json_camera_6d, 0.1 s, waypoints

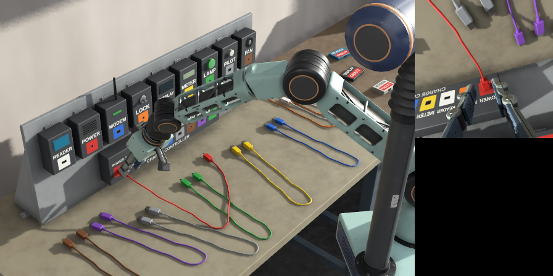R -205 75 1775, -40 46 79, -68 43 -59, 32. Base. Camera 1209, 0 -81 -58
{"arm": {"position": [-0.205, 0.075, 1.775], "rotation": [0.608, 0.782, -0.140, -0.684, 0.426, -0.592], "gripper": 0.032}, "base": [0.000, 0.000, 0.000]}

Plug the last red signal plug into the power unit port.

{"arm": {"position": [-0.165, 0.063, 1.775], "rotation": [0.610, 0.780, -0.137, -0.681, 0.428, -0.595], "gripper": 0.032}, "base": [0.000, 0.000, 0.000]}
